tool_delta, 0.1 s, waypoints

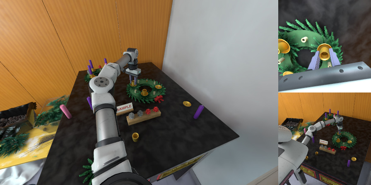R -45 407 650, 0 100 0, -83 0 56, 30. Base. Head -18 38. Camera 471, 0 62 79, 100 0 0

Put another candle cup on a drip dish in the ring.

R500500502500500559495 B500500500 E503499
